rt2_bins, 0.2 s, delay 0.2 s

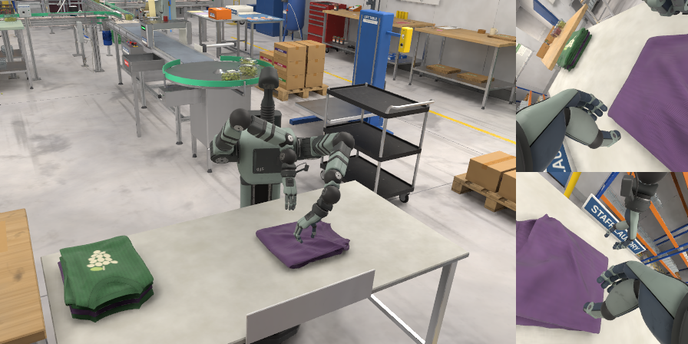R 373 66 961, -8 1 -100, 99 -6 -8, 38, tips 13 14 105, 18 65 105, 4 65 105, -11 65 102. L 575 88 928, -1 9 -100, -8 99 9, 38, tips 13 -14 105, 17 -65 105, 3 -65 106, -11 -65 102. Base. Camera 2054 -311 1925, -89 12 -43, 13 99 2

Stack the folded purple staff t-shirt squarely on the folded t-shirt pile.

0 131 114 122 130 132 99 133 128 128 128 128 128 128 128 128 128 128 128 128 129 119 124 131 128 131 134 128 128 128 128 128 128 128 128 128 128 128 128 128 128 128
